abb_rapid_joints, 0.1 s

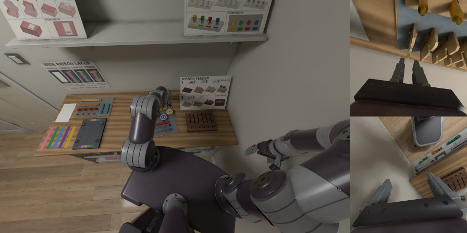R joints 31 -2 30 126 0 26 -31, 276 -319 308, 0 0 -100, 0 100 0, 94. L joints 12 64 51 26 -83 14 99, 642 369 92, 53 36 -77, -55 83 0, 24. Torso joints 853. Base. Head 21 59. Camera 6 24 913, 48 18 -86, 36 -93 0
T_ROB_R: MoveAbsJ [31.1,-2.0,30.1,125.6,0.0,26.4,-31.1], vmax, fine, tool0;
T_ROB_R: g_MoveTo 94.0;
T_ROB_L: MoveAbsJ [12.3,63.6,50.9,25.6,-82.7,13.9,99.0], vmax, fine, tool0;
T_ROB_L: g_MoveTo 23.9;
Set_torso [852.8];
Set_base [0.0,0.0,0.0];
Set_head [21.0,59.1];

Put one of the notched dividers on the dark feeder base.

T_ROB_L: MoveAbsJ [12.2,67.6,50.3,22.2,-83.1,13.9,99.6], vmax, fine, tool0;
Set_base [0.0,0.2,0.0];
